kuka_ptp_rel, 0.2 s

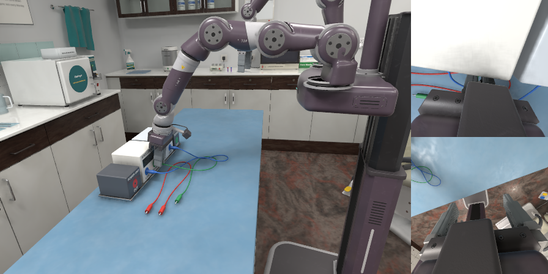R joints -8 8 15 115 -1 39 9, 394 -143 332, 6 0 -100, 0 -100 0, 94. L joints 12 83 -12 76 3 21 -7, 589 301 51, 20 3 -98, 14 -99 0, 12. Torso joints 876. Base. Camera 86 1001 482, 38 -85 -37, -92 -39 -4

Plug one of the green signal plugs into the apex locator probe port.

R: PTP_REL {A1 -0.01, A2 -0.28, A3 0.03, A4 0.29, A5 0.00, A6 -0.09, A7 0.01}
L: PTP_REL {A1 -0.02, A2 -1.01, A3 0.39, A4 1.62, A5 0.13, A6 -1.07, A7 -0.12}
L: GRIP(0.3)
SET_base({forward 0.3, left 0.0, turn_left -0.02})
